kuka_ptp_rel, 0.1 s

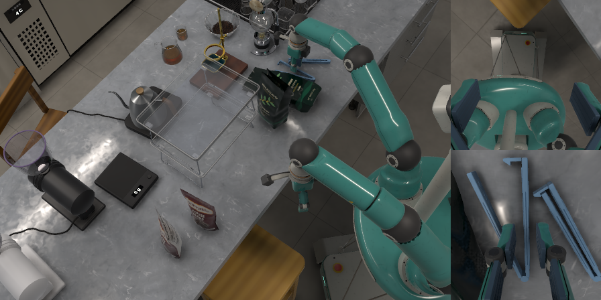R joints 61 34 58 -10 70 -16, 304 -710 30, 1 -1 -100, -69 -73 0, 23. L joints -44 39 50 -15 104 42, 436 -52 296, 0 0 -100, 0 -100 0, 96. Torso joints 527. Camera 610 506 1572, 1 -50 -87, -99 12 -8

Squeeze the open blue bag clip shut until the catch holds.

R: PTP_REL {A1 -0.43, A2 -1.77, A3 2.70, A4 -0.14, A5 -0.93, A6 -2.75}
R: GRIP(51.0)
L: PTP_REL {A1 -0.03, A2 0.06, A3 -0.09, A4 -0.01, A5 0.05, A6 0.02}
